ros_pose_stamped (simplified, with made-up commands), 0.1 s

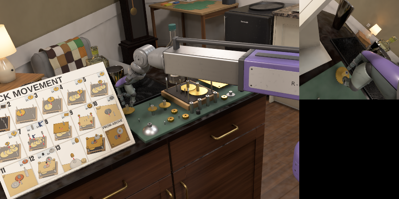R 654 559 63, 0 0 -100, 74 68 0, 8, tips 15 28 122, 15 67 123, 6 36 87, -9 31 78, -18 32 70. Base. Camera -411 626 599, 88 -13 -45, -21 -97 -12
pose: {position: {x: 0.6545, y: 0.5586, z: 0.0629}, orientation: {x: -0.401, y: -0.916, z: 0.000, w: 0.001}}
gripper: {position: 0.0083}
thumb: {thumb_x: 0.0148, thumb_y: 0.0284, thumb_z: 0.1218}
index: {index_x: 0.0153, index_y: 0.0671, index_z: 0.1228}
middle: {middle_x: 0.0065, middle_y: 0.0363, middle_z: 0.0868}
ring: {ring_x: -0.0088, ring_y: 0.0315, ring_z: 0.0784}
little: {little_x: -0.0185, little_y: 0.0320, little_z: 0.0702}
base: {forward: 0.0000, left: 0.0000, turn_left: 0.000}

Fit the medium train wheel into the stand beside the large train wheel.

pose: {position: {x: 0.6542, y: 0.5587, z: 0.0535}, orientation: {x: -0.401, y: -0.916, z: 0.000, w: 0.000}}
gripper: {position: 0.0084}
thumb: {thumb_x: 0.0151, thumb_y: 0.0291, thumb_z: 0.1218}
index: {index_x: 0.0153, index_y: 0.0673, index_z: 0.1228}
middle: {middle_x: 0.0058, middle_y: 0.0366, middle_z: 0.0862}
ring: {ring_x: -0.0088, ring_y: 0.0313, ring_z: 0.0780}
little: {little_x: -0.0180, little_y: 0.0323, little_z: 0.0699}
